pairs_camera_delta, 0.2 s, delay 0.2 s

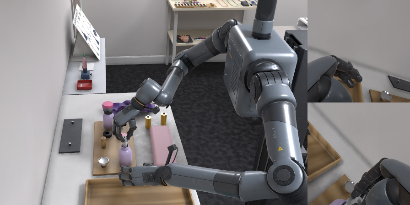R -115 138 1434, -4 85 52, -94 15 -32, 7, tips 17 34 123, 24 57 125, 6 59 125, -14 43 56. L -70 235 1294, -31 1 95, 94 -17 31, 68, tips 17 -4 123, 27 -89 125, 6 -89 125, -16 -89 121. Base. Camera 1002, 2 -86 -51

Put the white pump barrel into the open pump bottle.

R: position x=+0 y=+21 z=+13 rotation rx=-0.1 ry=+0.0 rz=+0.0 grip=-7 thumb thumb_x=+2 thumb_y=+18 thumb_z=-6 index index_x=-1 index_y=-8 index_z=-3 middle middle_x=+0 middle_y=-10 middle_z=-5 ring ring_x=+0 ring_y=-1 ring_z=+0 | L: position x=+0 y=+0 z=+0 thumb thumb_x=+0 thumb_y=+0 thumb_z=+0 index index_x=+0 index_y=+0 index_z=+0 middle middle_x=+0 middle_y=+0 middle_z=+0 ring ring_x=+0 ring_y=+0 ring_z=+0 | base forward=+0 left=+0 turn_left=+0.0
